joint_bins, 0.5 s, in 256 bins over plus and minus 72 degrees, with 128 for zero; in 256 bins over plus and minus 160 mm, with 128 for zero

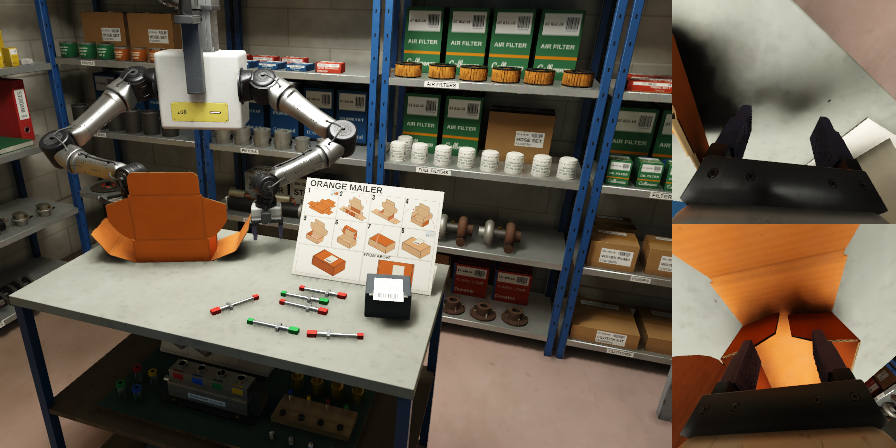R joints 57 33 -82 102 61 -86 -29, 469 -123 90, 0 0 -100, -99 -11 0, 65. L joints 53 55 -85 109 60 -75 63, 422 287 56, -1 4 -100, -10 99 4, 73. Torso joints 481. Base. Camera 1986 533 759, -92 -1 -39, -2 100 2

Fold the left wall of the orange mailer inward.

128 128 128 128 128 128 128 176 133 123 131 134 131 118 134 197 128 128 128 128
